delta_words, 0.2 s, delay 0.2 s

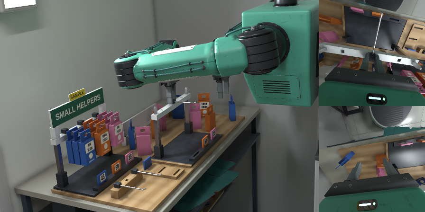R 243 539 1871, 0 100 0, -47 1 -88, 66. L 12 504 1711, 0 100 0, -47 0 -88, 17. Base. Camera 724, -2 29 96, 100 8 0

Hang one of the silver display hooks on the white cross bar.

R right 0 L down 1 tipaway 0 open 21 B500500500
